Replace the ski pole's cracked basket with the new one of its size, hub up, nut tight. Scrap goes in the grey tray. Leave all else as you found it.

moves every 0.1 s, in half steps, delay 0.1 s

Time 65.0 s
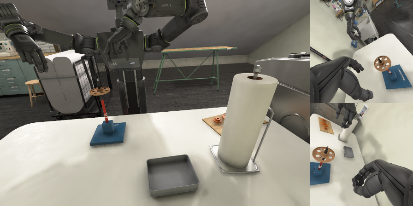C527 R396526383499600500579500439019t513523604i520556606m505553605r491536547l482535543e335491456 L462524401501600500587499550056t513495604i520428606m505425605r492466556l482467550e550479448

L383552521499528502500t501483499i500508500m500508499r500500498l501500498e413510436
L398546519499524502500t500497500i500501500m500501500r499500500l501500500e421512446
L413538517499520502500t500502500m500501500
L437526512499516502500r500500501l500500501
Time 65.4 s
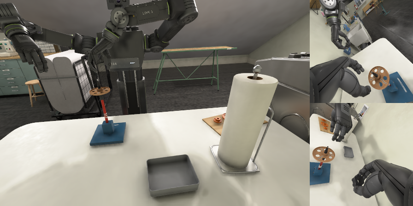C527 R396526383499600500579500439019t513523604i520556606m505553605r491536547l482535543e335491456 L443533403501600501593499536042t513486604i520432606m505430605r492467555l482467550e536480438

L461516508
L480508505
hold
hold
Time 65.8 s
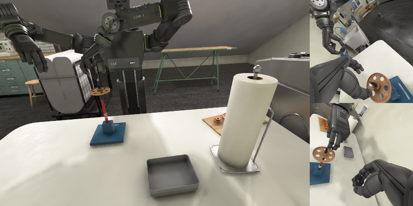C527 R396526383500600500579500439019t513523604i520556606m505553605r491536547l482535543e335491456 L436535404500600500595499531050t513492605i520430606m505429605r492466556l482467550e529481434

hold
hold
L501530502t500494500i500504500m500505500
L501560502
L501582502i500504500m500505500e492528483
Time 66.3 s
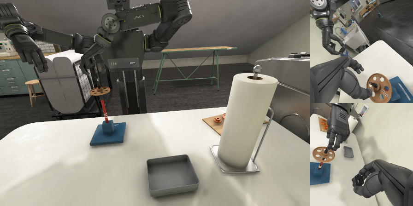C527 R396526383500600500579500439019t513523604i520556606m505553605r491536547l482535543e335491456 L436536404500600500595500531048t513491605i520430606m505430605r492466556l482467550e529482433

L502586501t500495500e489526485
L501576502t501485498i500508499m500507499r500500498l500500498
L501560504t500496500i500503500m500502500r500500499l500500499
Rt501509498 L501536504t500503500i501500500m500499500r500499500l500500501
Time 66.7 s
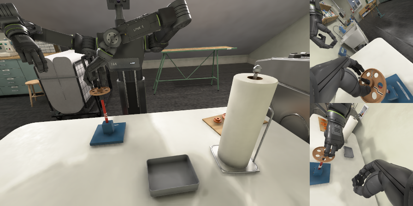C527 R396526383500600500579500439019t513523604i520556606m505553605r491536547l482535543e335491456 L436550404500600501595500531034t513483604i520435605m505436605r492466555l482467550e527486431

Li500497500r500500501l500500501
Lt499506500
L502502501
Lt500501500
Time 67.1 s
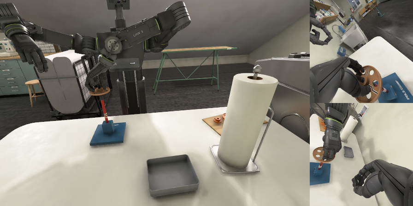C527 R396526383500600500579500439019t513523604i520556606m505553605r491536547l482535543e335492456 L436555404500600500595500531037t513485604i520436605m505435605r492466555l482467550e526487430

hold
L503498503
Lt500497500i500502500m500502500
Lt500495500i500504500m500505500
Lt500495500i500504500
Lt500496500i500504500m500505500
